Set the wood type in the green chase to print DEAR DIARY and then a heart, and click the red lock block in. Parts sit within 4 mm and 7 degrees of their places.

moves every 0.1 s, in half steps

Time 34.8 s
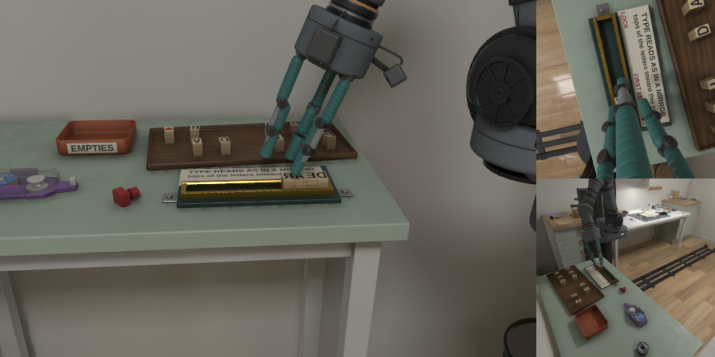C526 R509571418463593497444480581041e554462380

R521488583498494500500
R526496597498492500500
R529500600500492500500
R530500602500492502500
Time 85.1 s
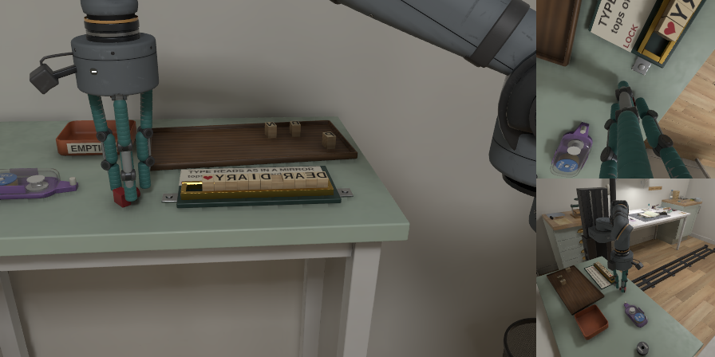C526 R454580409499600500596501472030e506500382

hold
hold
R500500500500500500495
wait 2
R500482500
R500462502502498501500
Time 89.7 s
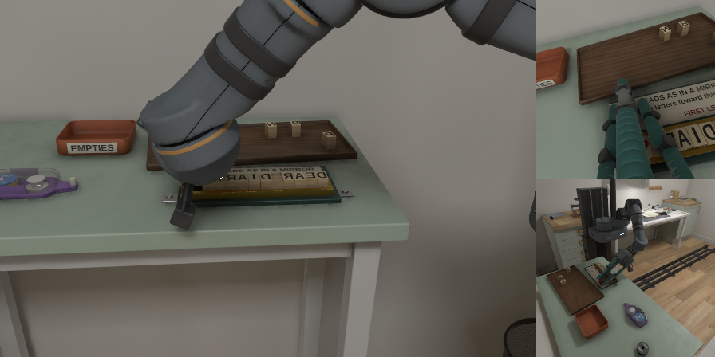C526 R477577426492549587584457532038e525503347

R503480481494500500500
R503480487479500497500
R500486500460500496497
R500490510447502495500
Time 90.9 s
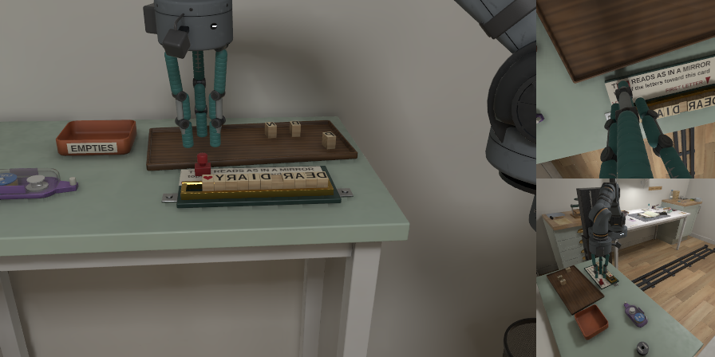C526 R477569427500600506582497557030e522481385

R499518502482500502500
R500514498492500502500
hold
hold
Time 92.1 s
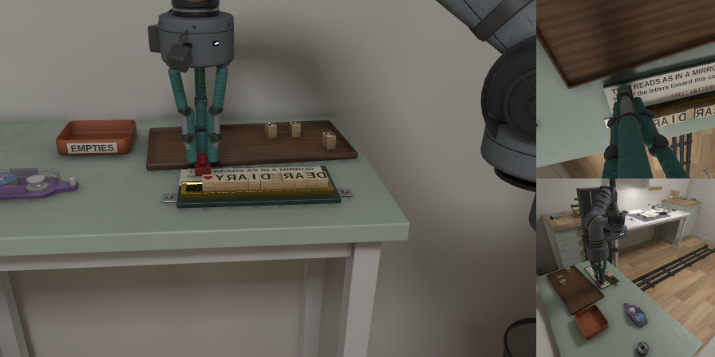C526 R477576428500600501582500557016e521485391

R500500500
hold
hold
hold
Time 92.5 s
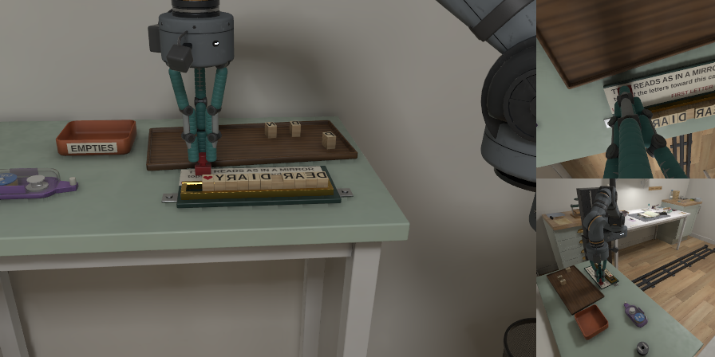C526 R477576428499600501582500557014e521485391

hold
R500480500
R500460498498504500500
R500452492498520500500
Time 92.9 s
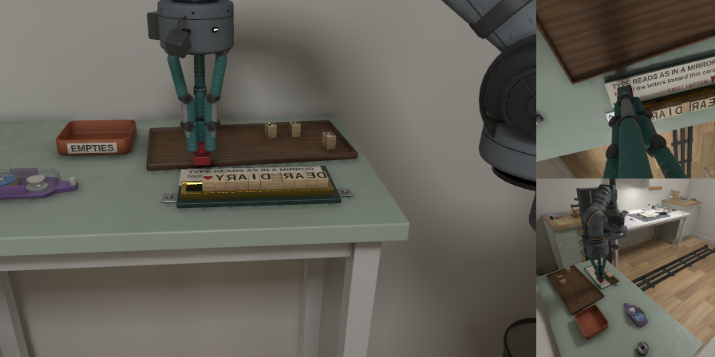C526 R477570427499600500584501555014e521484391

R499460486500540500500
R497476478500558500500
R498492474500568500500
R498498474500572498500
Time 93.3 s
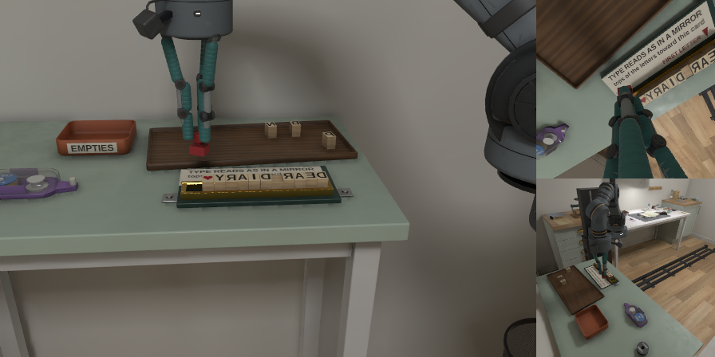C526 R477566423499600500599501513014e523481387

R498500474500574498500
R497500472500572500500
R497500472500572500500e501508473
R497500472500572500500
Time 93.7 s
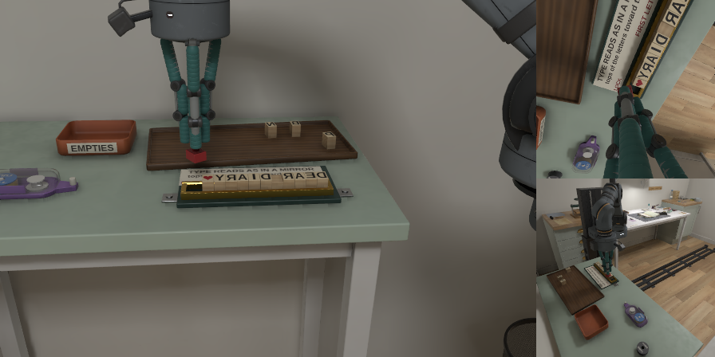C526 R476565416499600500591501458014e523482381

R498500474501572498500
R498500476501566498500
R497502480500556500500
R499512486500540500500
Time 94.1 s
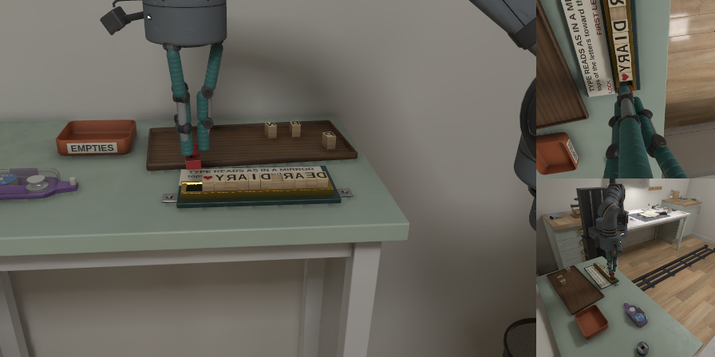C526 R476566412499600501563501422014e523483377

R500520492500524500500
R499516496
hold
hold
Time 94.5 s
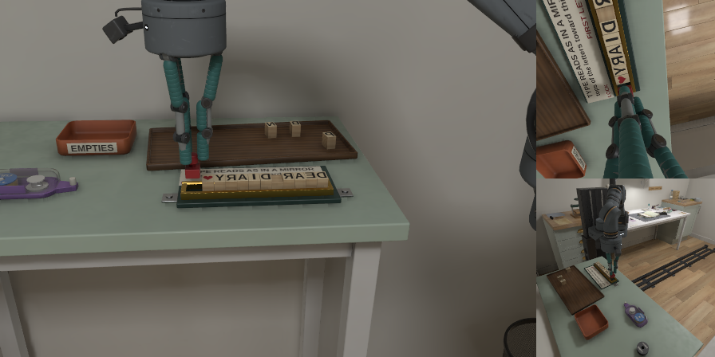C526 R476569411499600501557501418014e523484376

R500506500499500502500
R498516500
R500518502
R502518500
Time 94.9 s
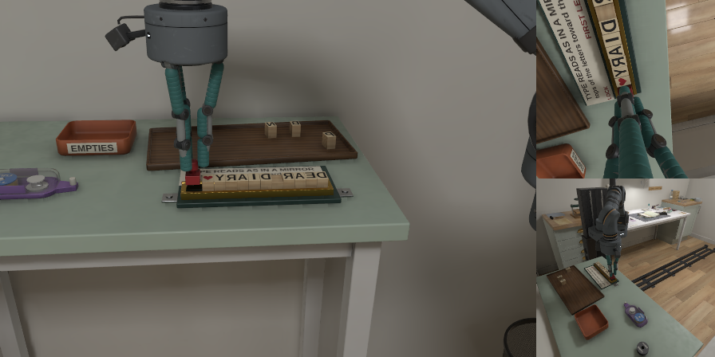C526 R476572411498600500557501418014e523485376

R502516500
R502514500
R502512501
R500512500
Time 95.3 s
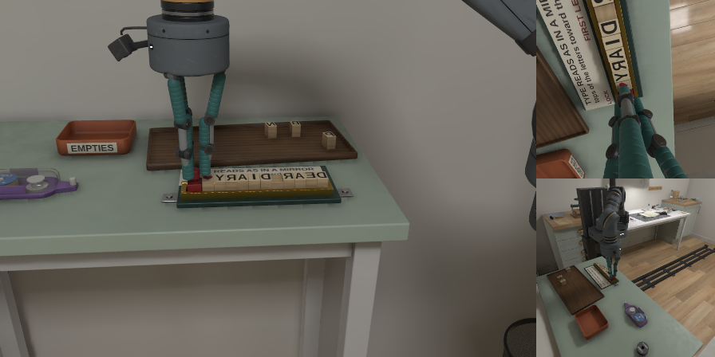C526 R476575411498600500557501418014e523486376

hold
hold
hold
R500506500
R500512500
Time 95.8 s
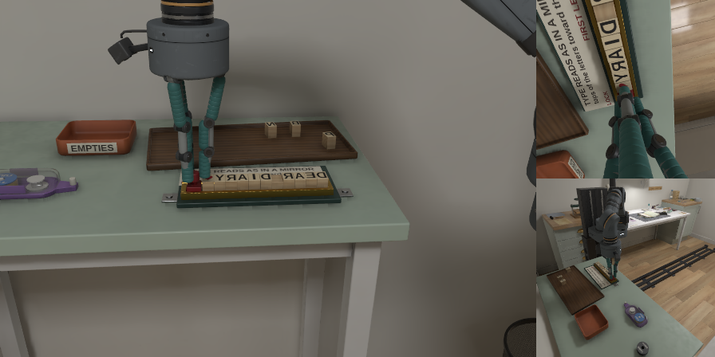C526 R476575411498600500557501418014e523487376

R500518500
R500522500
R500524500
hold
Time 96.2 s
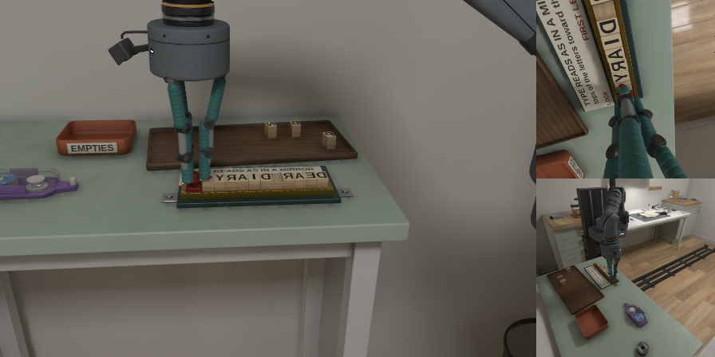C526 R476576411497600501557502418014e523487376

hold
R500516500
R500508500
R500502500
R500498500
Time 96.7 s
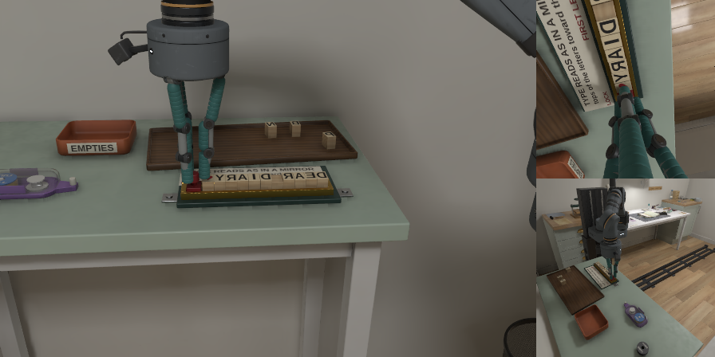C526 R476576411498600500557502418014e523487376

R500496500
hold
hold
R500500500
hold
hold
hold
R500500500500500500516
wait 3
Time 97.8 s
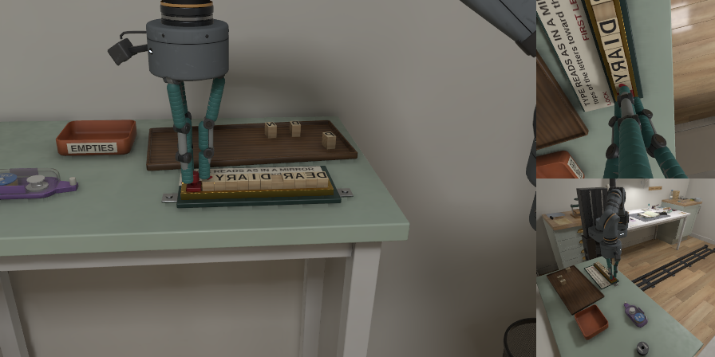C526 R476576411498600500557501418014e523487376

hold
hold
hold
hold
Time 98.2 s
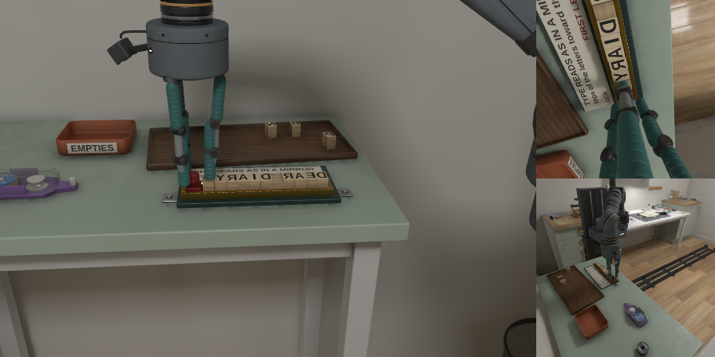C526 R476576411498600500557501418030e523487376

hold
hold
R500488500500500500504
R500472502500500500513
R502452508
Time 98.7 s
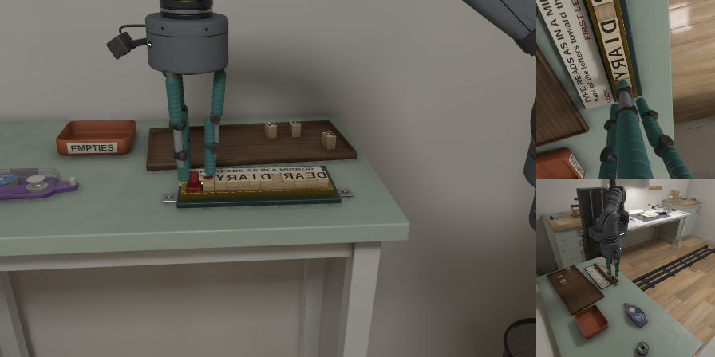C526 R476573411498600500557501418034e523485376

R506440517500498500510
R512428538
R518422557
R521420569
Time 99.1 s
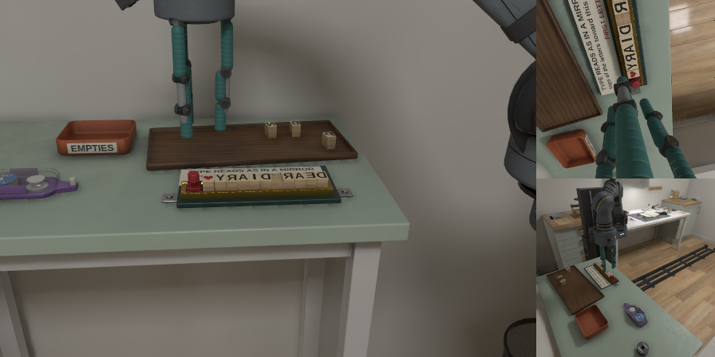C526 R478557419498600501558502419044e525480381

R521420569
R519428561
R517442551
R512458540
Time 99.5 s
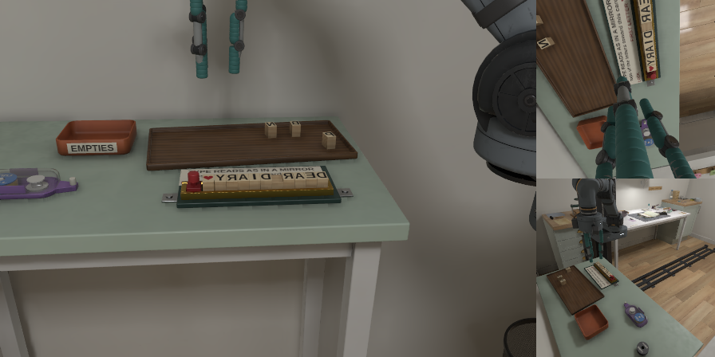C526 R482542432498600501558502419044e527478392

R509472527
R503486512
hold
hold
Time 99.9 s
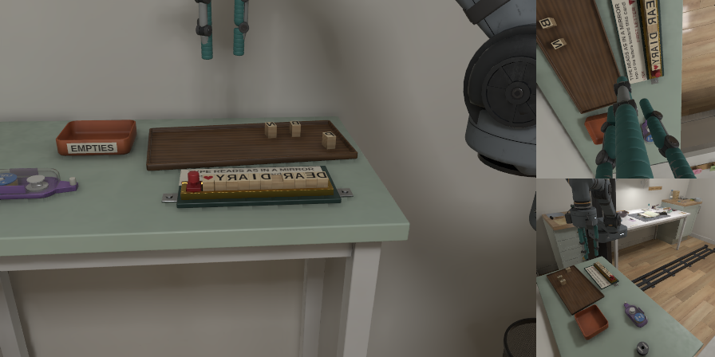C526 R483538435498600500558501419044e527478396

hold
hold
hold
hold
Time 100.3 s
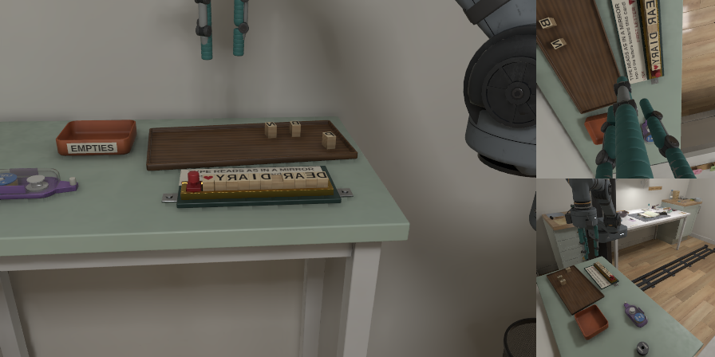C526 R483538435498600500558501419044e527478396

hold
hold
hold
hold
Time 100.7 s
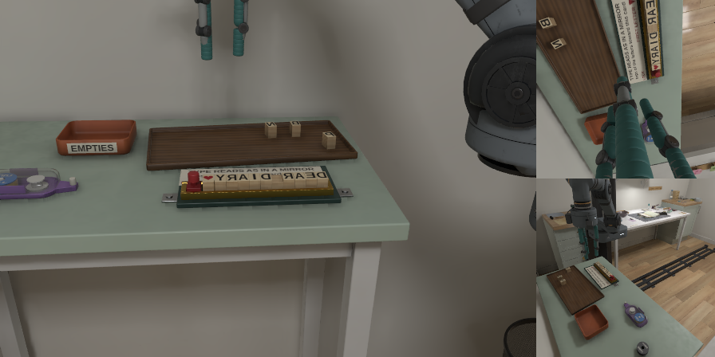C526 R483538435498600500558501419044e527478396

done
